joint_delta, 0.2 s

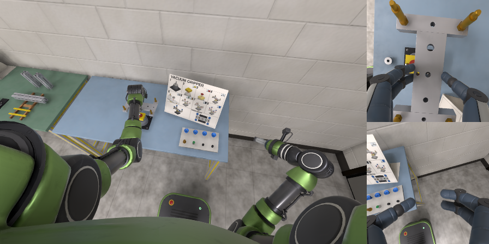R joints 35 -12 137 52 -102 75, 442 -334 331, 59 -13 -80, -20 -98 0, 44, tips 0 -31 129, 12 30 131, -12 30 131. L joints 15 25 68 0 -52 160, 668 409 162, -1 24 -97, 100 0 -1, 49, tips 0 34 144, 12 -33 146, -12 -33 146. Torso joints 828. Base. Camera 98 4 969, 51 10 -85, 18 -98 0

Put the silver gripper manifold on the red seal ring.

R495499501497503502499t500500500i500500500m500500500 L502502498502500498485t500471490i500526493m500526493 B498497500
